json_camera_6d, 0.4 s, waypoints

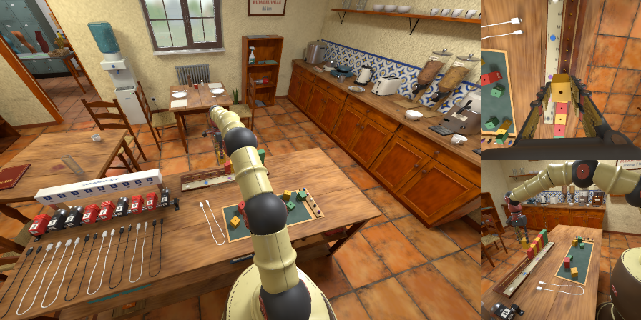R -126 -42 1091, 0 73 68, -39 -63 67, 39. Base. Camera 947, 0 -73 -69
{"arm": {"position": [-0.126, -0.042, 1.091], "rotation": [-0.921, 0.263, -0.289, -0.391, -0.630, 0.672], "gripper": 0.039}, "base": [0.000, 0.000, 0.000]}

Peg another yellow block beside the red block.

{"arm": {"position": [-0.139, 0.002, 1.148], "rotation": [-0.966, 0.176, -0.192, -0.260, -0.669, 0.696], "gripper": 0.030}, "base": [0.000, 0.000, 0.000]}
